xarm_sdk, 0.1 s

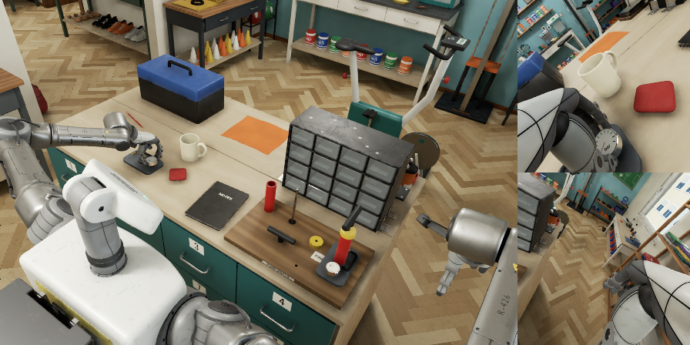R 462 -579 362, 0 1 -100, 93 -36 -1, 104, tips 9 -10 133, 25 112 135, 7 113 135, -11 113 131. L 631 521 45, 0 0 -100, -98 17 0, 34, tips 14 -25 134, 26 -75 135, 6 -75 134, -11 -46 60. Base. Camera -200 -466 1026, 67 39 -64, 54 -84 6
right.set_servo_cartesian([462.5, -579.4, 362.1, -179.7, -0.2, 68.9])
right.set_gripper_position(850)
right.move_thumb(8.8, -10.0, 133.1)
right.move_index(24.9, 112.3, 134.9)
right.move_middle(6.5, 112.7, 135.3)
right.move_ring(-11.4, 113.1, 131.3)
left.set_servo_cartesian([631.1, 521.5, 44.7, -179.8, 0.2, -100.0])
left.set_gripper_position(282)
left.move_thumb(14.4, -24.7, 133.5)
left.move_index(25.9, -75.2, 135.3)
left.move_middle(5.9, -75.4, 134.4)
left.move_ring(-10.8, -46.3, 60.3)
base.move(0.0, 0.0, 0.0)

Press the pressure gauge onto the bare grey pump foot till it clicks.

right.set_servo_cartesian([463.3, -577.9, 363.1, -179.7, -0.2, 69.0])
left.set_servo_cartesian([630.5, 521.7, 47.3, -180.1, 0.1, -100.1])
left.set_gripper_position(162)
left.move_thumb(20.4, -73.0, 111.5)
left.move_index(22.5, -49.5, 127.2)
left.move_middle(5.6, -53.6, 125.6)
left.move_ring(-10.8, -45.5, 60.9)
base.move(0.1, 0.2, 0.0)
